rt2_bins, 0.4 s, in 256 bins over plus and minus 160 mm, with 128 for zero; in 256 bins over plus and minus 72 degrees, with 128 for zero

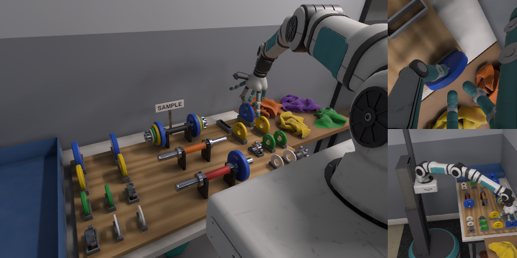R 758 -386 136, 27 0 -96, 1 -100 0, 35, tips 0 -25 147, 109 -35 133, 15 21 147, -15 21 146, -109 -35 133. Base. Camera -9 324 561, 76 -41 -50, -46 -89 1

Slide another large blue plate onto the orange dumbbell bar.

0 128 128 110 128 129 128 224 128 132 128 128 128 128 126 124 128 131 124 128 128 128 128 128 128 128
